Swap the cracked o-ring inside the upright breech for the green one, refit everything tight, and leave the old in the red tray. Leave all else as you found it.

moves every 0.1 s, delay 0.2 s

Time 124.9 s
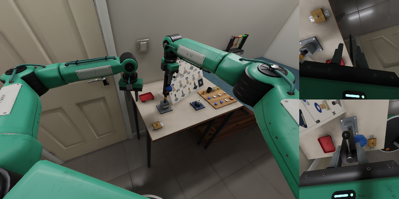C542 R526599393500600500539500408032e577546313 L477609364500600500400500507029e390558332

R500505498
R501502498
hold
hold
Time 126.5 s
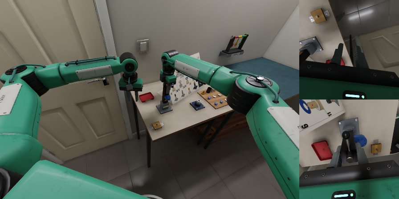C542 R526617393500600500539500408032e576556314 L477609364500600501400500507029e389558333

R501498499500500500500
hold
hold
hold
R501499498501500500524
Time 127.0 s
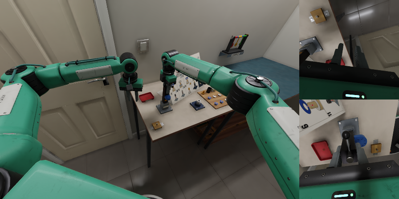C542 R526617393500600499539499408032e576556314 L477609364500600500400500507029e390558332

hold
hold
hold
R500498498
R500494498
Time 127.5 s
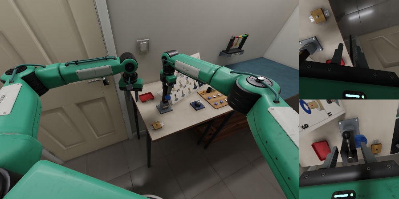C542 R526617393500600500539500408056e577556314 L477609364500600500400500507029e390558332

R500486499
R501475499
R501467498
R501463497
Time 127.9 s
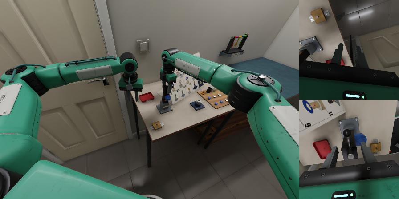C542 R526613393500600500539500408056e576554314 L477609364500600500400500507029e389558332

R501463498
R501464498
R501468498
R500477498
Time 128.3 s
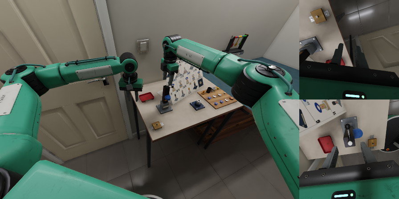C542 R526595393500600500539500408056e575545313 L477609364500600500400500507029e390558332

R500486498
hold
R501498498
hold
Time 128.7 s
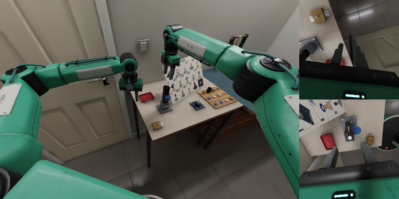C542 R526589393500600500539500408056e574541313 L477609364500600500400500507029e390558332

hold
hold
hold
hold
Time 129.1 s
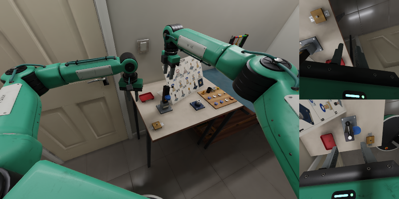C542 R526589393500600500539500408056e574541313 L477609364500600500400500507029e390558332

hold
hold
hold
hold
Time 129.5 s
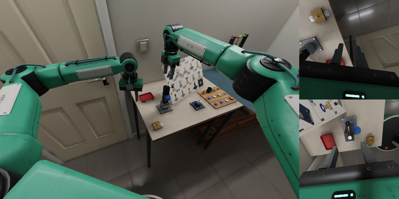C542 R526589393500600500539500408056e574541313 L477609364500600500400500507029e390558332

done
